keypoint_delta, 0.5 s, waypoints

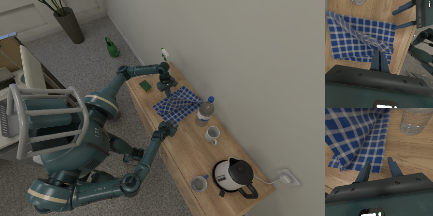R 43 1007 428, 43 64 63, 82 0 -57, 50. L 14 885 584, 15 95 -27, -85 -1 -53, 2. Camera 1855, -3 88 48, 100 3 0

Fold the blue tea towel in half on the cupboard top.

R500516499508498495485501511 L500500500496500498504500502
